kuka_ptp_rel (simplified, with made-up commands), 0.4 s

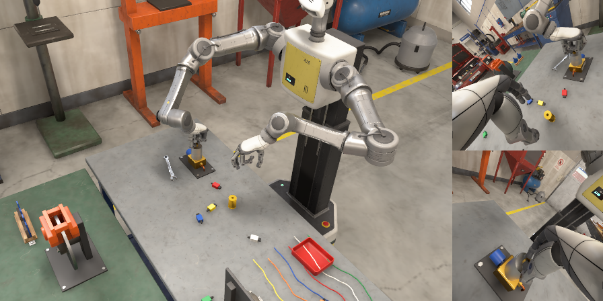R joints 92 26 -119 55 -44 92 16, 603 -105 120, 0 1 -100, -97 -26 -1, 0, tips 18 40 122, 19 63 123, 7 49 68, -11 46 60. L joints 52 75 -56 134 56 -60 47, 571 226 234, 0 0 -100, -87 50 0, 65, tips 12 -10 134, 26 -91 135, 6 -91 135, -11 -43 72. Torso joints 783. Base. Camera 1363 1169 1299, -46 -63 -63, -82 57 3

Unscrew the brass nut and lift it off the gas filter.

R: PTP_REL {A1 7.15, A2 -2.66, A3 -2.89, A4 12.33, A5 -19.90, A6 -5.61, A7 -27.41}
R: SET_thumb({thumb_x -0.2, thumb_y 1.2, thumb_z -0.7})
R: SET_index({index_x 0.0, index_y 0.7, index_z 1.1})
L: PTP_REL {A1 -0.03, A2 -0.16, A3 -0.08, A4 -0.07, A5 -0.16, A6 -0.05, A7 0.04}
SET_torso({t1 0.9})
